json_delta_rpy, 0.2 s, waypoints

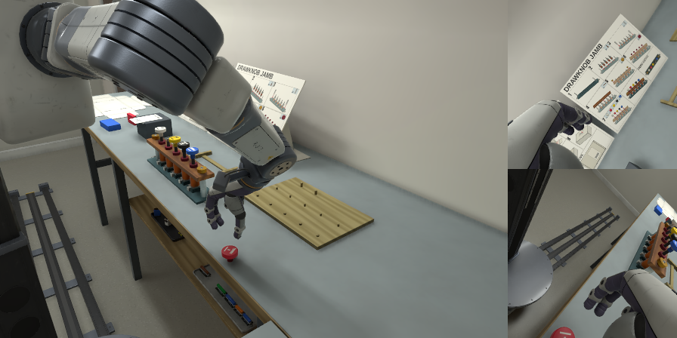R 232 -386 79, 0 0 -100, 0 100 0, 44, tips 15 17 124, 24 76 126, 6 77 125, -10 40 66, -21 39 59. L 510 377 433, 0 0 -100, -77 64 0, 96, tips 15 12 123, 21 -106 124, 4 -106 125, -13 -107 122, -28 -104 102. Base. Camera -201 -862 509, 67 61 -42, 68 -74 -1

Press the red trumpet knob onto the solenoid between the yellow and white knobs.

{"right": {"position": {"x": -4.7, "y": -9.8, "z": -24.0}, "rotation": {"roll": -0.3, "pitch": 0.2, "yaw": -0.8}, "grip": 0.47, "thumb": {"thumb_x": -0.2, "thumb_y": -1.3, "thumb_z": -0.1}, "index": {"index_x": -0.8, "index_y": 0.5, "index_z": -0.8}, "middle": {"middle_x": 0.0, "middle_y": -0.2, "middle_z": 0.0}, "ring": {"ring_x": -0.1, "ring_y": -0.1, "ring_z": 0.0}, "little": {"little_x": 0.3, "little_y": 0.1, "little_z": -0.2}}, "left": {"position": {"x": 0.5, "y": 0.0, "z": -0.7}, "rotation": {"roll": -0.1, "pitch": 0.3, "yaw": 0.3}}, "base": {"forward": -0.1, "left": -0.4, "turn_left": 0.0}}
